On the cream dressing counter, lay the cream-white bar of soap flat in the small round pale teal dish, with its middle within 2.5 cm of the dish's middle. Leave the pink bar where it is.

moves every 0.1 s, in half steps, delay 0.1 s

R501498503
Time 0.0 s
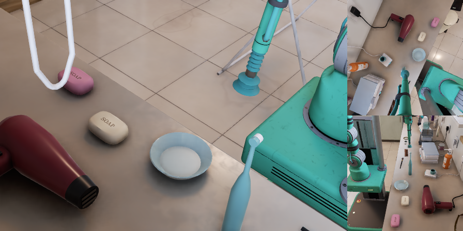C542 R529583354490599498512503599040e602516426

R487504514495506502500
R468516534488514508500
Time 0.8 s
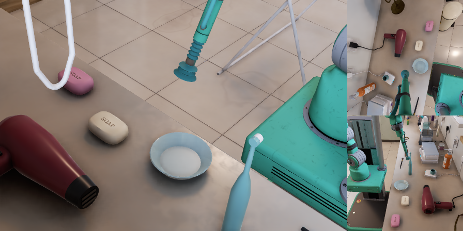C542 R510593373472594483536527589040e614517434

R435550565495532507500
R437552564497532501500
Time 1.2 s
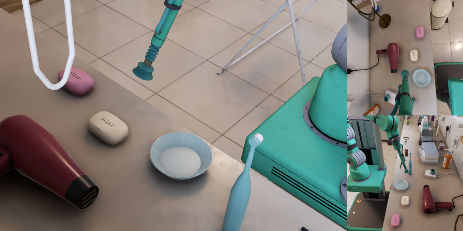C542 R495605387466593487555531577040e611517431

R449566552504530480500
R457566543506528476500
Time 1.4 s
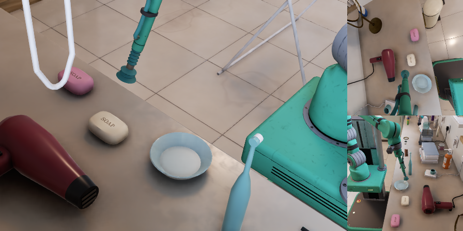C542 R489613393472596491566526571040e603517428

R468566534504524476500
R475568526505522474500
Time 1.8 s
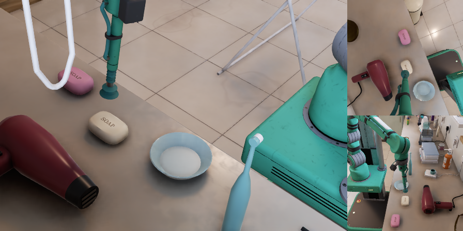C542 R482628400491600498581508558040e580520423

R498534504502512486500
hold
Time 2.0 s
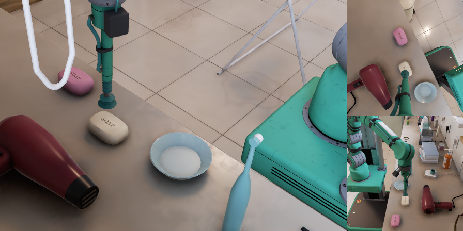C542 R481633401499600500585501552040e572523421

hold
hold
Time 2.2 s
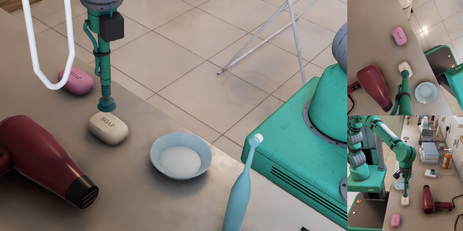C542 R481634401500600500586500552040e569524421

hold
hold
hold
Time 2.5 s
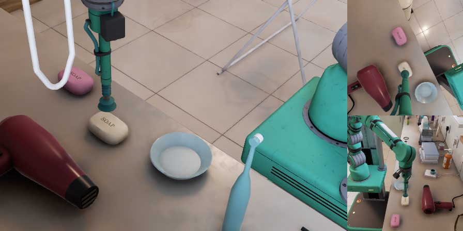C542 R481634401500600500586500552040e569524421

R501496503
hold
hold
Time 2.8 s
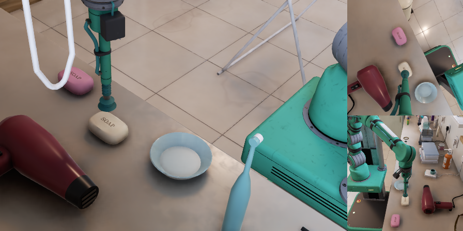C542 R481634401500600500586500552040e570524421

R502502501
R504520502
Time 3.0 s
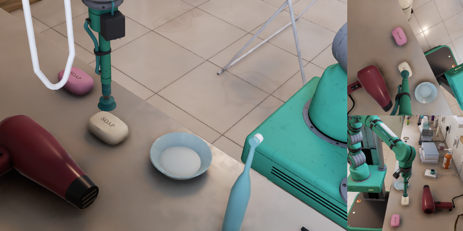C542 R481634401500600500586500552040e570524421

R503538503
R501540503
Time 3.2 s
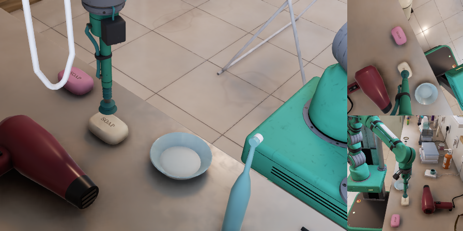C542 R482637401500600500586500552040e569524421

R499532502
R502526501
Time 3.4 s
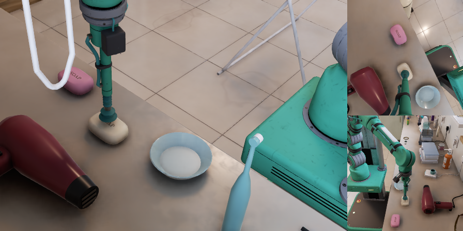C542 R481642401500600500586500552040e567525420

R502518501500500500460
R502510501
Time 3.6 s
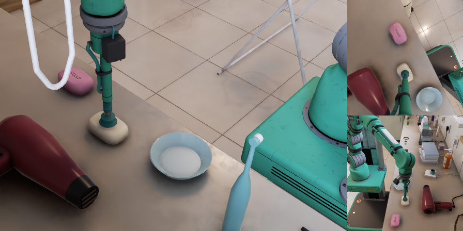C542 R482644401500600500586500552040e566526420

R501506503
hold
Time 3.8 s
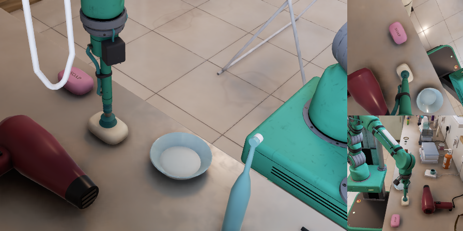C542 R481645401500600500586500552040e566526420

hold
R502500501
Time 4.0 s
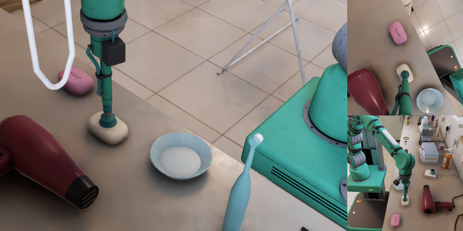C542 R481646401500600500586500552000e566526420

hold
hold
R500496500
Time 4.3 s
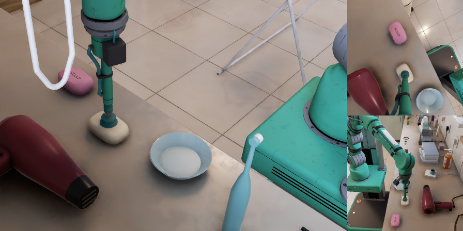C542 R482646401500600500586500552000e566526420

R502484501500498500500
R505468498500496500500
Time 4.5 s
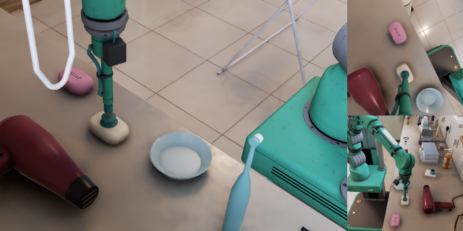C542 R482644401500600500585500552000e566526420

R517456490500494500500
R533448484500490500500
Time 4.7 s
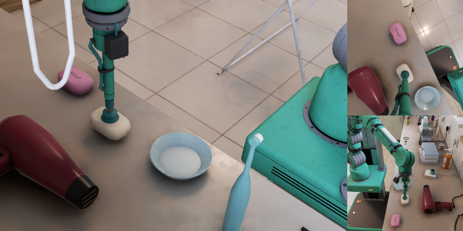C542 R483641401500600500584500554000e567525420

R550450476500488500500
R566462470500488500500
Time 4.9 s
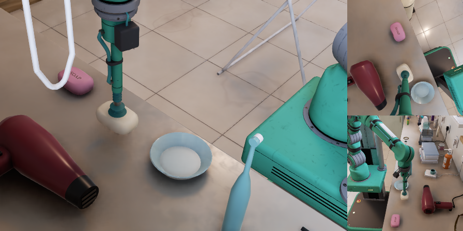C542 R487635398499600500582500557000e572523420

R572476464499488497500
R576486461499488497500
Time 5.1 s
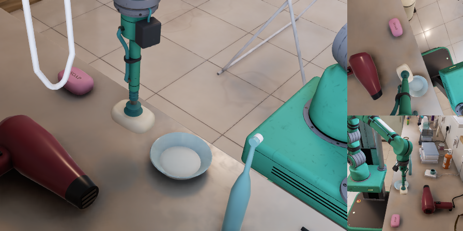C542 R498631393499600500579501562000e583520421

R576500461499486497500
R574510465499486497500
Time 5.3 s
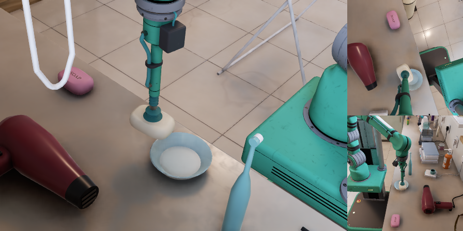C542 R504631390499600500576500565000e586519422

R558522473499490497500
R536528483498492499500
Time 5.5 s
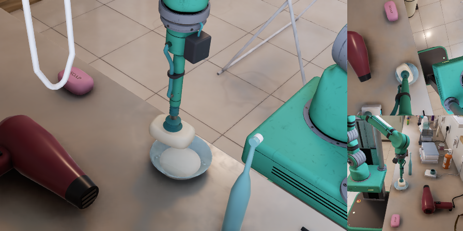C542 R512633386500600500573500569000e592519423

R517518492
hold
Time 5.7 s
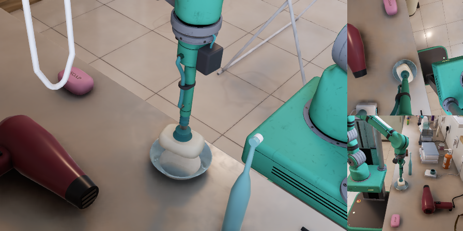C542 R515636385500600500571500570000e593519423

hold
hold
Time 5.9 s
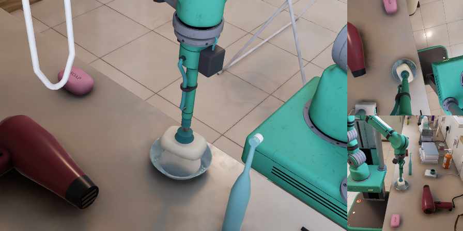C542 R516636384500600500571500570000e594519423

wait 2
R497500501
hold
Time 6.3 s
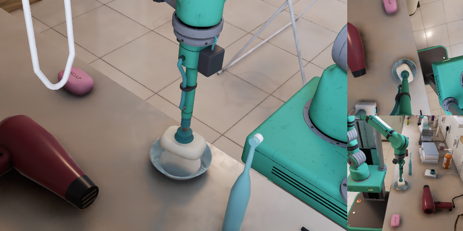C542 R515636384500600500571500570000e593519423

R497500501
hold
hold
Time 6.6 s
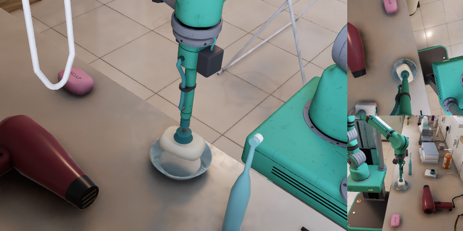C542 R515636384500600500571500570000e593519423

R500512500
R498524499
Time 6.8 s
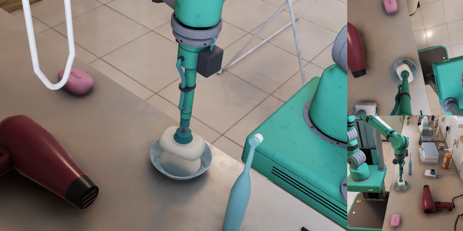C542 R515637384500600500571500570000e593519423

R500528500
R500526500
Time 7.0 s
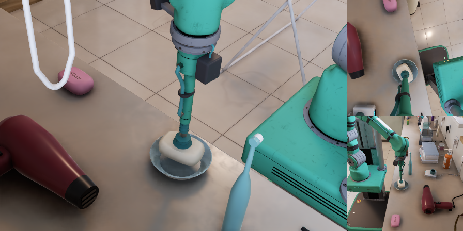C542 R515640384500600500571500570000e592519422

R500520500
R499514502500500500530
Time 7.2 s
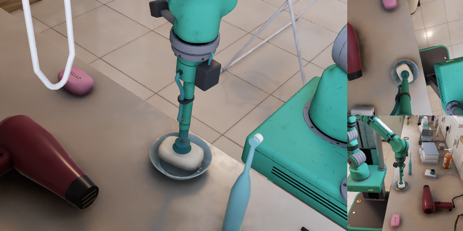C542 R515643384500600500571500570000e590520421

R499508502
R499504502
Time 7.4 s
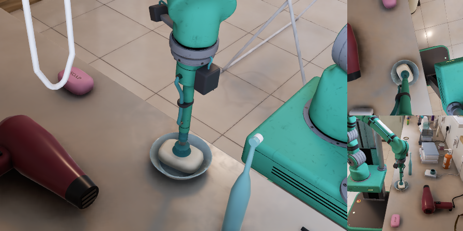C542 R515644384500600500571500570000e590520421

hold
R500502500
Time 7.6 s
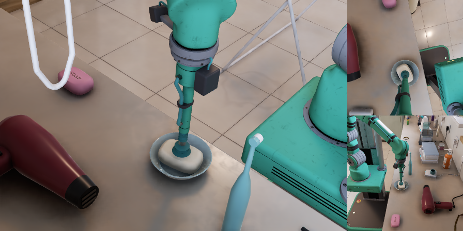C542 R515645384500600500571500570040e590520421

hold
R500498500
R501482503
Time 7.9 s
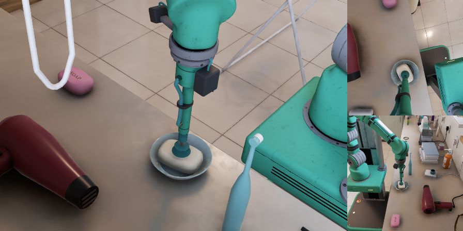C542 R515645384500600500571500570040e590520421

R501464503499500502500
R500450500495500511500
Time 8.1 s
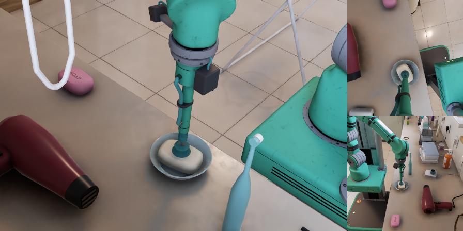C542 R515643384500600500571500570040e590520422

R502442501490500522500
R501436503485500529500
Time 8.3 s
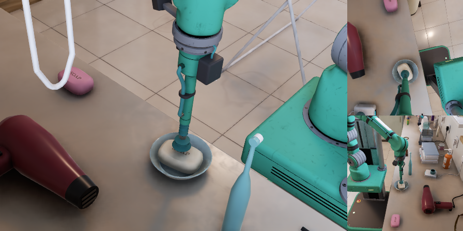C542 R515638384497600498571504570040e595519424

R501434503485500530500
R500432500485500529500
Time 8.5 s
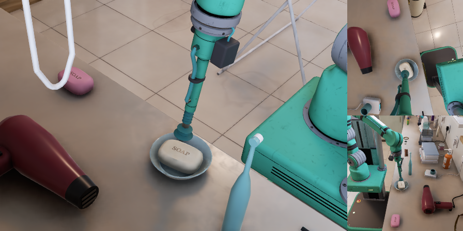C542 R515631384485599493570515570040e606518429

R500432500485500529500
R499436502485500529500
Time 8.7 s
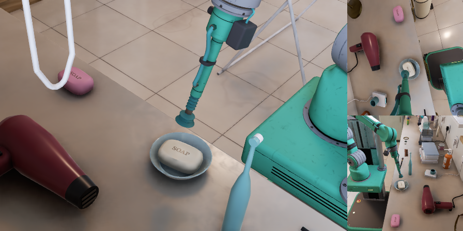C542 R515624384474596487567527569040e616519434

R501442503489500526500
R500466500494500515500
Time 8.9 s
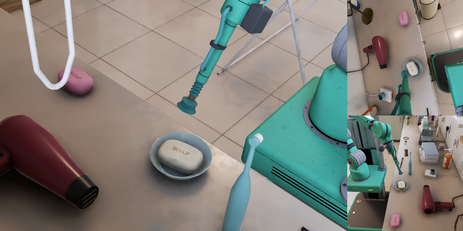C542 R515617384464591482564539567040e626521439

R500488500
hold
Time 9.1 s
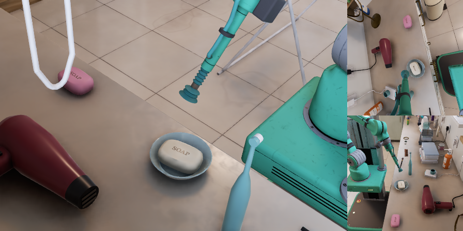C542 R515612384458588479561545566040e631522442

hold
hold
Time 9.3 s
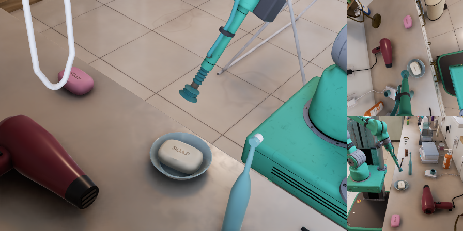C542 R515612384458588479561545566040e631522442

hold
hold
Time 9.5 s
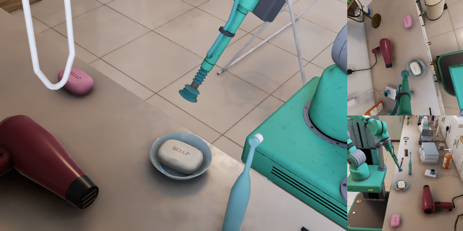C542 R515612384458588479561545566040e631522441

hold
hold
